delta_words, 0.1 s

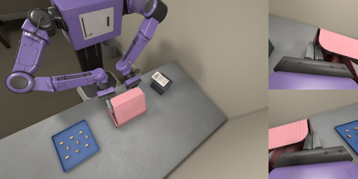R -13 653 219, 43 28 -86, -90 4 -44, 6. L 149 652 320, 57 28 -77, -80 -5 -60, 6. Base. Camera 777, 14 87 48, 99 -16 0

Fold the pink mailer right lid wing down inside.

R left 7 down 23 away 13 tipnear 13 tipright 8 close 6 L left 8 down 22 away 11 tipnear 13 tipright 8 close 6 B500500500
